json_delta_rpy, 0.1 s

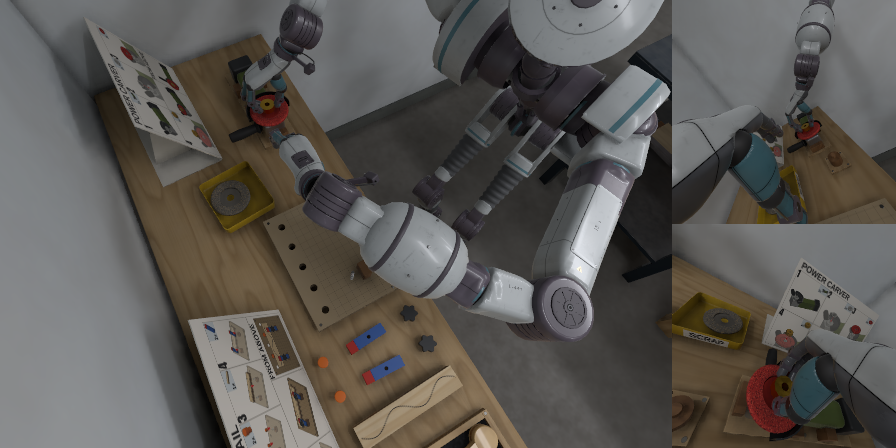R 537 -524 979, 2 -1 -100, 86 -50 2, 32, tips 22 32 153, 34 84 154, 9 84 154. L 658 -238 1103, -9 -34 -93, 17 92 -35, 119, tips 21 14 151, 30 -130 153, 6 -130 154. Base. Camera 925 154 1868, -28 -27 -92, -72 69 1

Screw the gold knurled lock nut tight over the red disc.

{"right": {"grip": 0.14}}
